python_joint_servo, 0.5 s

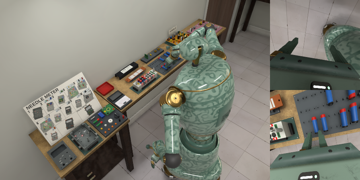R joints 119 53 -112 134 -140 87 -117, 476 -200 859, 39 1 -92, -2 -100 -3, 22. L joints -39 41 -13 112 30 -58 48, 108 340 497, 0 0 -100, 1 -100 0, 110. Torso joints 200. Base. Camera -347 895 1983, 53 -46 -71, -71 -70 -7
right.servo_j([2.076, 0.920, -1.949, 2.347, -2.446, 1.517, -2.047])
right.gripper.move(0.022)
left.servo_j([-0.684, 0.711, -0.227, 1.954, 0.527, -1.020, 0.834])
left.gripper.move(0.110)
torso.move(0.200)
base.move(0.000, 0.000, 0.000)

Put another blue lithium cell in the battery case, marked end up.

right.servo_j([2.056, 0.924, -1.984, 2.368, -2.537, 1.512, -2.025])
